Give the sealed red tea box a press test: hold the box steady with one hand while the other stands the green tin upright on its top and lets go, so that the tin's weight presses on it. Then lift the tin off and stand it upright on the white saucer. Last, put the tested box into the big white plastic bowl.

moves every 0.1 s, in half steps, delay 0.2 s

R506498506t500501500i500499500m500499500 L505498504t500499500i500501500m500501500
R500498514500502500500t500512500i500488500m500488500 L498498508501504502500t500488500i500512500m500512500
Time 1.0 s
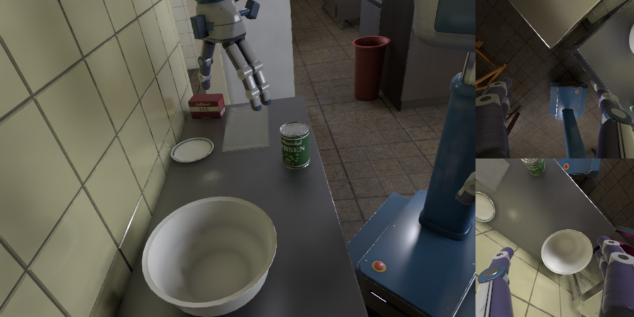C535 R488556383500600500568500427126t500425646i512574647m488574647e550479441 L565564301500600500432500573126t500575645i512426647m488426647e625481357

R494506532501506497500 L493504516504508507500
R485512556504512495500t500511499i500490499m500490499 L488508526506516510500t500489500i500511500m500511500
R480516578506516494500t500501500i500500501m500500501 L484512536508522514500t500499501i500501501m500501501
R477518592505518492500t500510502i500493502m500493502 L480516543511526517500t500490502i500507502m500507502
R474520598505518492500t500499500i500498500m500498500 L476516545511528521500t500501499i500502499m500502499
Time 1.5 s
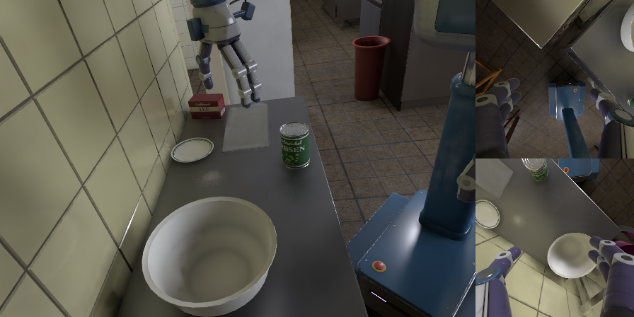C535 R484558393504600502562499422107t500438646i512562647m488562647e546478447 L561566305494600505441492580107t500563646i512438647m488438647e625481358

R471522605505520492500t500501499i500498499m500498499 L473520547511528521500t500499499i500501499m500501499
R471522605506520494500t500500499i500501499m500501499 L473520547511528521500t500499499i500500499m500500499
R472522607506520494500t500513501i500493501m500493501 L473520547512530523500t500486501i500509501m500509501
R474522606504520495500t500503500i500497500m500497500 L475520546510528524500t500497500i500503500m500503500
R472520607505522497500t500497499i500502499m500502499 L476520548509528525500t500504499i500498499m500498499
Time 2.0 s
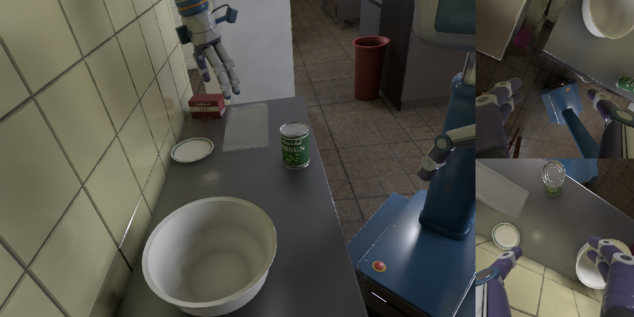C535 R477564420512599504547498412099t500442646i512558647m488558647e536478465 L553572317478596519468474591098t500557646i512442647m488442647e624481359

R474520606505520497500t500492499 L474518549508528524500i500494499m500494499
R475520607505520497500i500504499m500504499 L474520549508528524500
R474520606505520497500 L473520547509528525500
R475520605503522498500 L474520549509526525500
R476520609504522500500 L474522549507526526500
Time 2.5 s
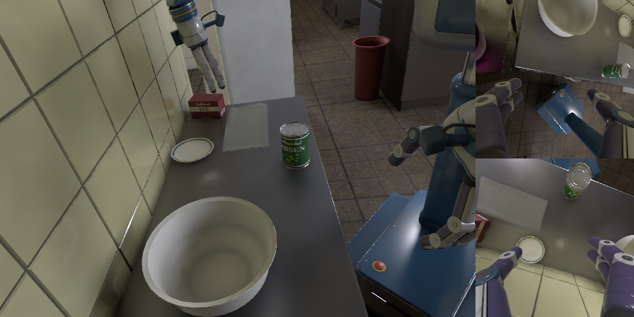C535 R468572449517598503528498404104t500439646i512560647m488560647e529484486 L544579331464586536503463593103t500561645i512440647m488440647e621484360

R477518611504522502500 L474520549506526529500
R478518610504520502500 L474520549506526529500
R478518610504520502500 L473522552506526529500
R479518607504522502500 L474520549503524528500
R480516609502522503500 L473520547503524528500
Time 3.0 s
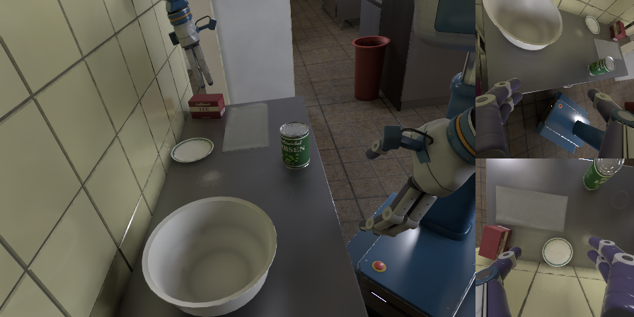C535 R461578474517599501511499401104t500439646i512560647m488560647e526495506 L536584343455574549532462587104t500561645i512440647m488440647e615491360

R481516610503520505500 L474520549505524530500
R483516609503522508500 L473520552503524531500
R485514608504522510500 L475520551503522531500
R486514607504520510500 L475520551504520533500
R487514604502520511500 L474520549502520534500
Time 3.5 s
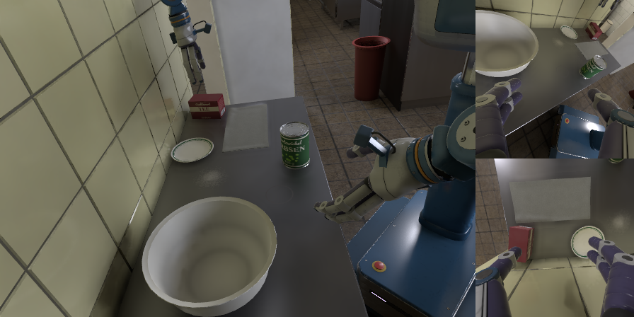C535 R453584501512599499492500400104t500439646i512560647m488560647e527506520 L528590356449560562559472575104t500561645i512440647m488440647e609501361

R491510592503518512500 L476518548501518532500
R497506579505516511500 L476518548501518532500
R502502560503512508500 L480516543502516529500
R506500543501508506500 L484514538501512525500
R510496524501506506500 L490508530500508519500
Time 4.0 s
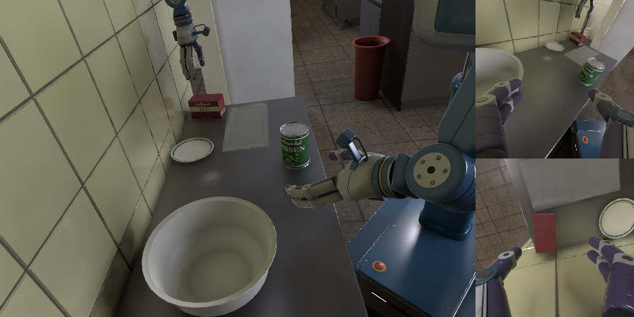C535 R448589524503600499476499403104t500439646i512560647m488560647e528514525 L520596368446543573577492563104t500561645i512440647m488440647e603514362

R516494511 L494504525501506513500
L499500517501504509500
L504498510
R518494503
hold
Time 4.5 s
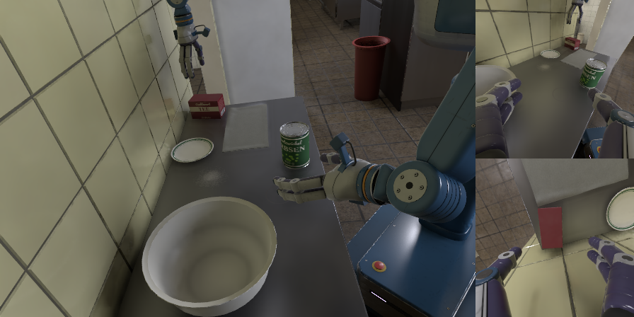C535 R447590527501600499474499404104t500439646i512560647m488560647e529515526 L517598373445536575581500559104t500561645i512440647m488440647e602519363

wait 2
R519492505
R522490505 L507494507
R524492504
hold
L504496507
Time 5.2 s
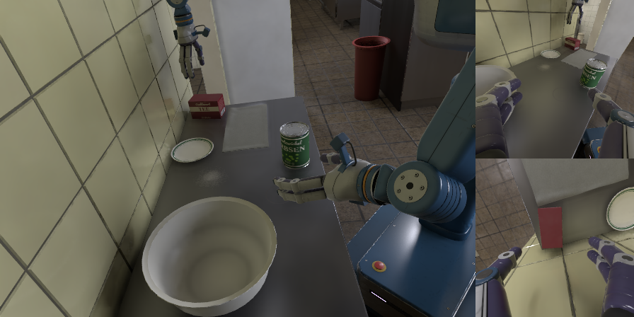C535 R447590526501600499474499404104t500439646i512560647m488560647e529516527 L517598373445536575581500559104t500561645i512440647m488440647e602518363

hold
hold
R519500505e480496463 L506504506e502556487
R519514505e480510463 L506518506e502570487
R518530506e481524465 L504532507e502586487
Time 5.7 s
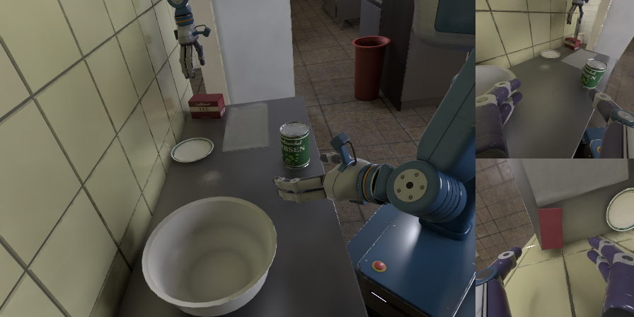C535 R447591527501600499474499404104t500439646i512560647m488560647e529516527 L517599373445536575581500559104t500561645i512440647m488440647e602519363

R517542504e481532465 L503544505e500596486
R518544503e481534465 L503546505e500598486
R518536503e482532467 L505538504e502590487
R519530505e482530467 L506532506e502586487
R519530505e483528468 L507532507e503584489
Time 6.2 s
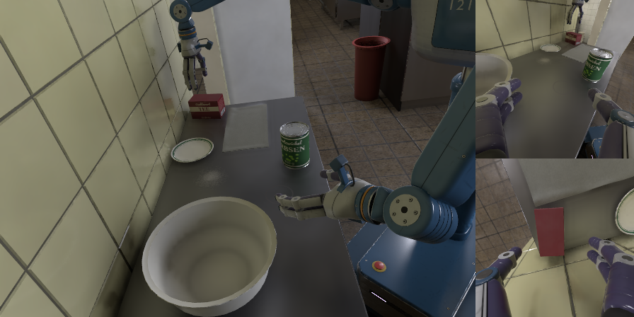C535 R447603526501600499474500404104t500439646i512560647m488560647e529527527 L517611373445536575581500559104t500561645i512440647m488440647e602531362

R517530504e483528468 L504532507e502584487
R517528504e483528468 L504532507e503584489
R517520504e486526469 L504524507e501576490
Re486512469
hold
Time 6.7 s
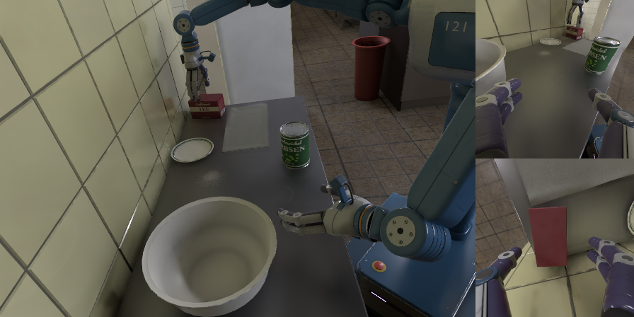C535 R447612527501600499474499404104t500439646i512560647m488560647e529537527 L517621373445536575581500559104t500561645i512440647m488440647e602541363

hold
hold
L505498504
R519500505t500507500i500494500m500494500
R522512505t500513500i500488500m500488500
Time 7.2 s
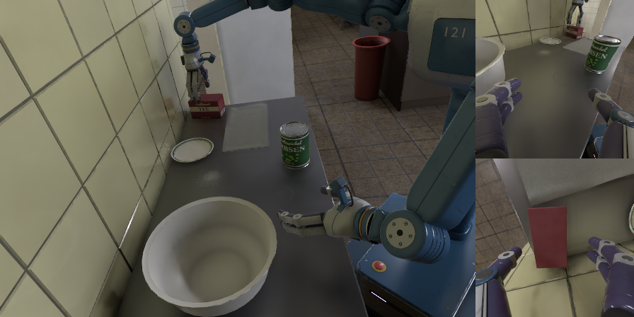C535 R447612527501600499474499404104t500439646i512560647m488560647e529538527 L517620373445536575581500559104t500561645i512440647m488440647e602541363

R526526508501498502500i500488500m500488500
R524538509i500488500m500488500
R520542506t500504500i500488500m500488500
R518536503t500503500i500488500m500488500
R517524501t500505500i500490500m500490500
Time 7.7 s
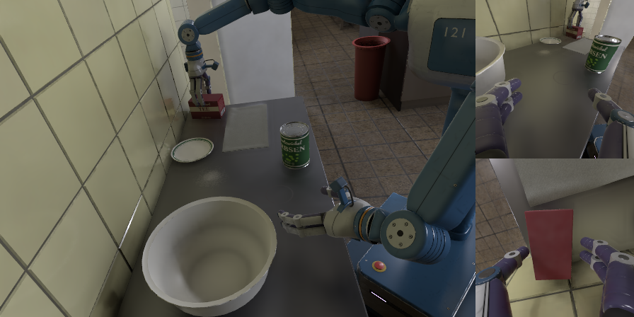C535 R448622527501600500475500403076t500451646i512544647m488544647e529541528 L517620373445536575581500559104t500561645i512440647m488440647e602541363

R517512504t500508500i500495500m500495500
R517502504t500509500i500497500m500497500
Rt500499500i500499500m500499500
R515494502t500501500i500496500m500496500
Rt500505499i500493499m500493499
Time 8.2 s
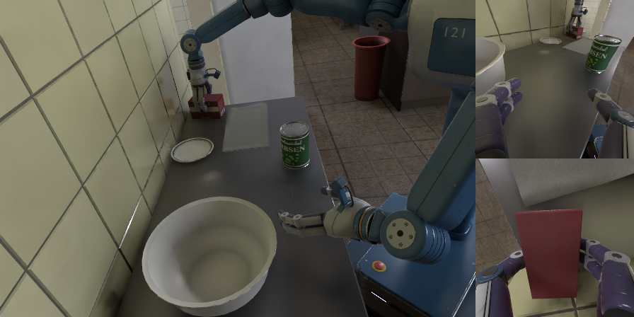C535 R448627527500600500475500403063t500456646i512536647m488536647e527542526 L517620373445536575581500559104t500561645i512440647m488440647e602541363

Rt500509499i500493499m500493499
R517488504
R517472501503504501500t500510499i500493499m500493499
R518456496503506501500i500492499m500492499
R525444473501508497500
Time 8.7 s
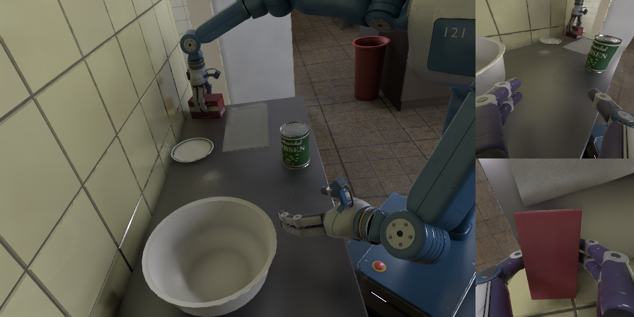C535 R448625527500600500474501403060t500457645i512534646m488534646e528542527 L517620373445536575581500559104t500561645i512440647m488440647e602541363

R536446447500508496500
R543460429501510497500
R550476417499510498500
R554486413499510498500
R555492414500512500500
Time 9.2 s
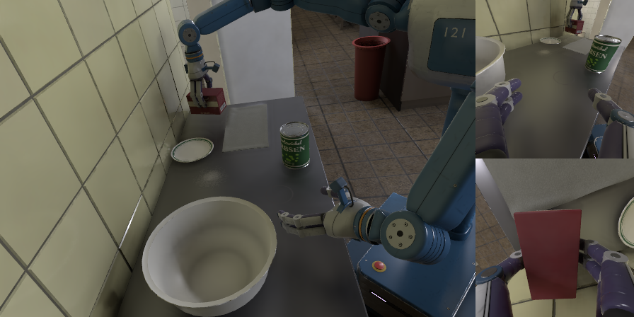C535 R453615510502600501466502406060t500457645i512534646m488534646e531538531 L517620373445536575581500559104t500561645i512440647m488440647e602541363

R557496413501512502500
R557496413498512501500
R557498418497512499500
R557498418498512501500
R556498416498512501500
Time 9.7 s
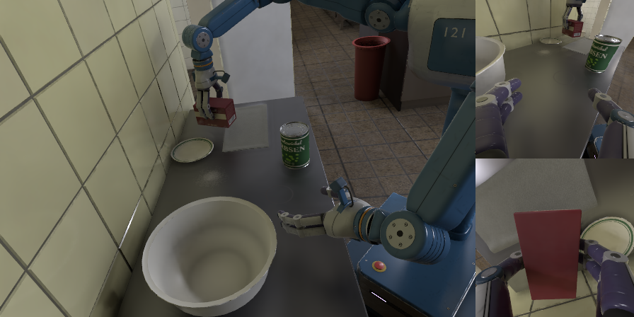C535 R463615483501600502456502410060t500457645i512534646m488534646e531530527 L517620373445536575581500559104t500561645i512440647m488440647e602541363

R555498414497514499500
R554498413497514499500
R553498411497514499500
R550498413497514499500
R549500411497514499500
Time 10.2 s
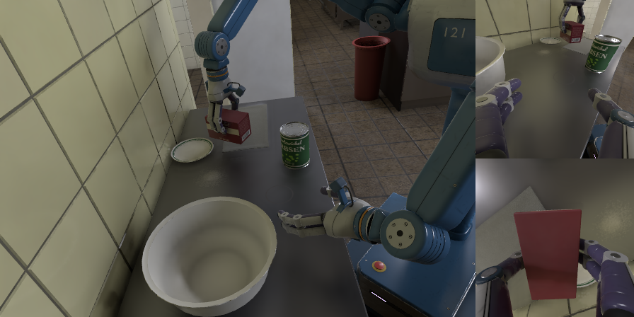C535 R475615457499600502446501416060t500457645i512534646m488534646e529514508 L517620373445536575581500559104t500561645i512440647m488440647e602541363

R548500410497514499500
R546500408497516499500
R545500406498516501500
R546500403498516501500
R546500403496516500500
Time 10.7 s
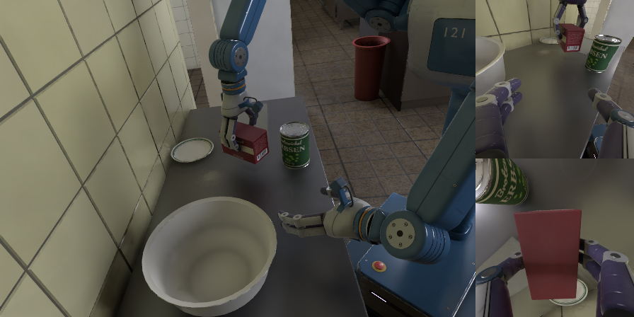C535 R488615429499600502433501426060t500457645i512534646m488534646e534502477 L517620373445536575581500559104t500561645i512440647m488440647e602541363

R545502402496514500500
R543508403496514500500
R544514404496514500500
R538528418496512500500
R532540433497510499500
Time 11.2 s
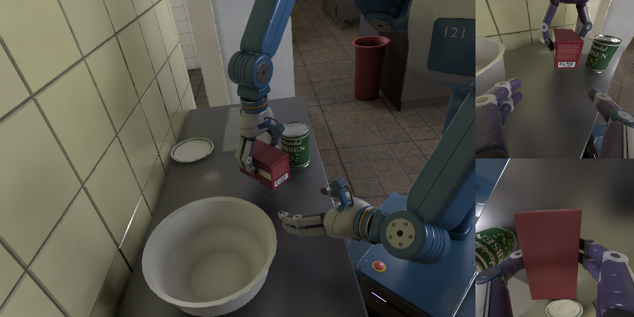C535 R499617403498600502423500436060t500457645i512534646m488534646e545501448 L517620373445536575581500559104t500561645i512440647m488440647e602541363

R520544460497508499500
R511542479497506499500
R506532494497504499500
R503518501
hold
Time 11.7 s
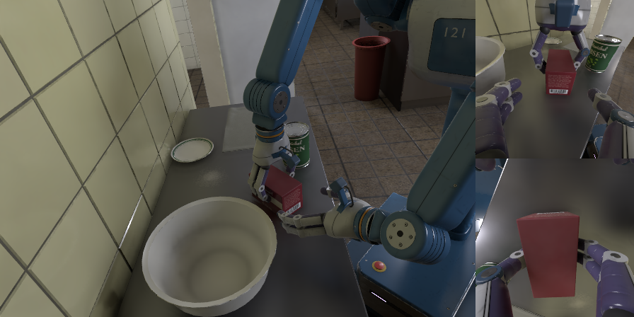C535 R503627395499600501420500440060t500457645i512534646m488534646e547508436 L517620373445536575581500559104t500561645i512440647m488440647e602541363

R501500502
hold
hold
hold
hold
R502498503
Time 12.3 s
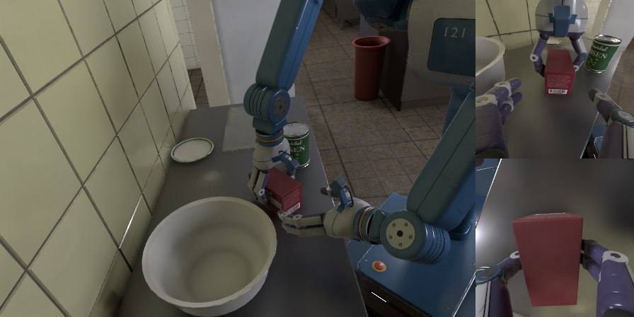C535 R502628395499600501420499440060t500457645i512534646m488534646e547509436 L517620373445536575581500559104t500561645i512440647m488440647e602541363

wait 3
R501496502t500505500i500496500m500496500
R501494502t500501500i500499500m500499500
R504494502t500498500i500502500m500502500
R504494502t500496500i500504500m500504500
R504492502t500490500i500515500m500515500
R502490503t500476499i500526499m500526499
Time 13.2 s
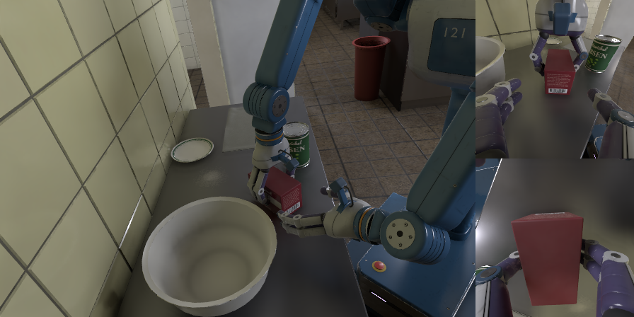C535 R502627395499600501420499440066t500454645i512537647m488537647e547509436 L517620373445536575581500559104t500561645i512440647m488440647e602541363

R502480503t500481500i500524500m500525500
R503466505498502501500t500490500i500518500m500518500
R509442511499504503500t500497500m500508500
R515422524500504504500
R526420545503506505500t500499500
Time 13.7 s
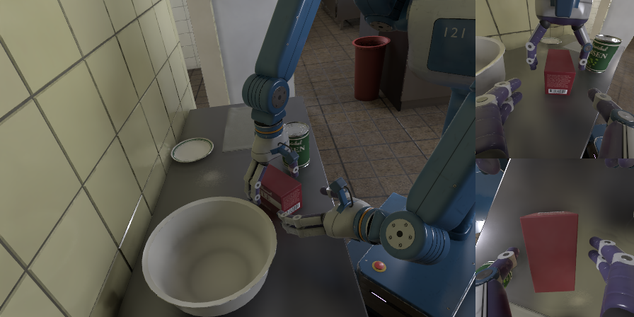C535 R503620396498600500419498442113t500435646i512564647m488564647e550503439 L517620373445536575581500559104t500561645i512440647m488440647e602541363

R534432566508508505500
R541444581509508504500
R546458589510508501500
R547468591511510503500
R544476590509510504500
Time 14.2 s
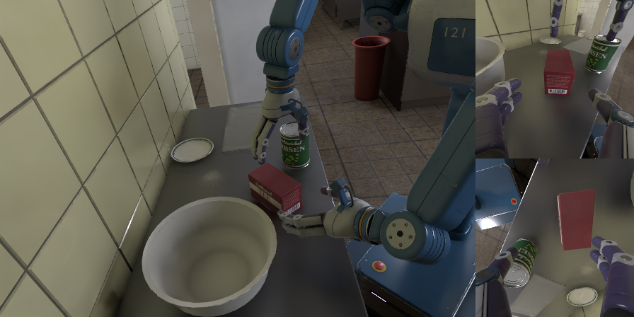C535 R512603414494600505415498447114t500434646i512565647m488564647e560487454 L517620373445536575581500559104t500561645i512440647m488440647e602542363

R539486579509508504500
R531494565508506502500
R518508545507504500500
R508516528
R503512512503502501500
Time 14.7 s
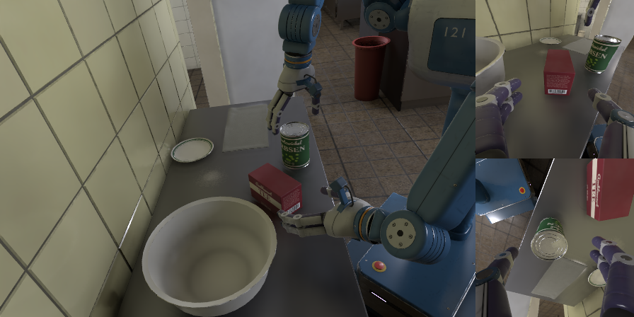C535 R521601432493599512412499452114t500434646i512565647m488564647e564481468 L517620373445536575581500559104t500561645i512440647m488440647e602542363

R501504506
hold
hold
hold
hold
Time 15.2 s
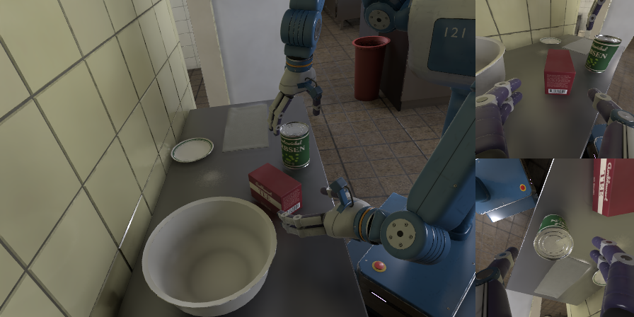C535 R521602433493599513412500453114t500434646i512565647m488564647e563481468 L517620373445536575581500559104t500561645i512440647m488440647e602541363

R500498504
R499498506
hold
hold
hold
R501520506t500507500i500495500m500495500 L494504528t500493500i500506500m500506500
